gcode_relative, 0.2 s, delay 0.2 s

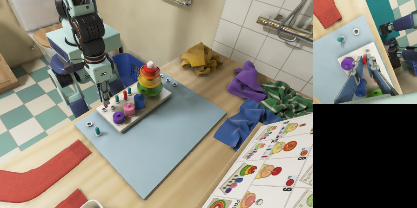R 357 -117 103, 0 0 -100, -99 16 0, 12. Base. Camera 839 -351 634, -46 50 -74, 70 71 4

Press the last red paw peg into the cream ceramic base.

G91 G1 X0.3 Y2.1 Z-0.9 A0.0 B0.0 C0.0 S0.0
